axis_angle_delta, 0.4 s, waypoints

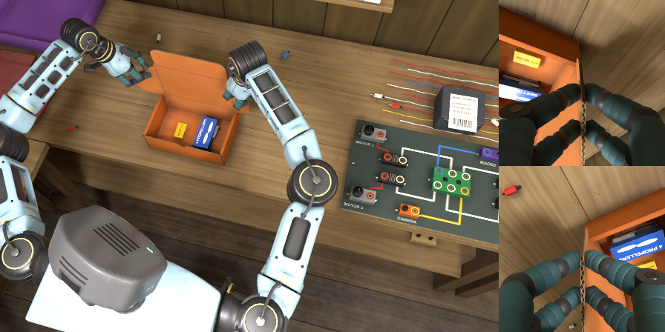R 617 -44 190, 18 16 -97, -87 48 -8, 0, tips 18 -5 130, 19 9 130, -19 9 131, -19 -5 130. L 624 243 187, 25 -33 -91, 90 43 8, 0, tips 19 7 132, 19 -7 131, -19 -7 131, -19 8 131. Base. Camera 11 -263 1181, 38 14 -91, 25 -97 -4

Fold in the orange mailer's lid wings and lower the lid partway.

right position: -1.7 1.7 -0.1; rotation: 0.31 0.23 -0.92 35.5; thumb: 0.0 0.9 -0.4; index: 0.0 -1.3 -0.6; middle: 0.0 -1.4 -0.7; ring: 0.0 1.2 -0.5
left position: -2.0 -1.7 -0.2; rotation: -0.30 0.25 0.92 33.2; thumb: 0.0 -1.1 -0.5; index: 0.0 1.6 -0.8; middle: 0.0 1.6 -0.8; ring: 0.0 -1.3 -0.6
base: 0.0 0.0 0.0
